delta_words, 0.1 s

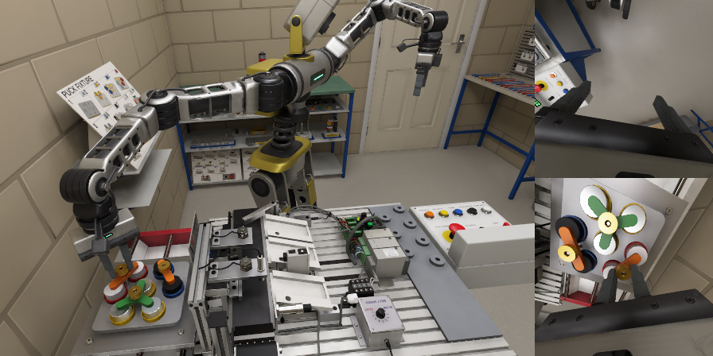R -333 493 452, 0 100 0, -77 0 -63, 25. L 527 322 1089, 0 100 0, 52 0 86, 110. Base. Camera 1485, -2 53 85, 100 4 0

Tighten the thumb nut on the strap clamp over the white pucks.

R near 1 cw 29 close 10 L right 0 B500500500
